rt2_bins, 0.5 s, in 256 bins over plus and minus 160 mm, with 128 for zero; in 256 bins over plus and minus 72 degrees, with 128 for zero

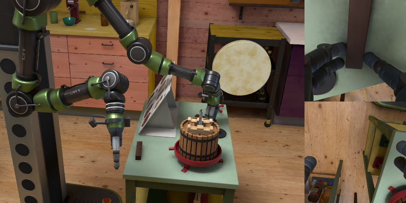R 338 -299 187, 0 0 -100, -26 96 0, 106, tips 0 -62 145, 12 61 146, -12 61 147. L 657 296 29, 0 0 -100, 38 92 0, 23, tips 0 20 146, 12 -19 146, -12 -22 146. Base. Camera 606 -1233 856, -14 89 -44, 99 17 2

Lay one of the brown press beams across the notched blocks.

0 128 128 128 128 128 128 38 128 128 128 128 128 128 128 128 128 129 128 127 128 128 128 245 128 121 125 128 131 127 128 134 127 128 128 128
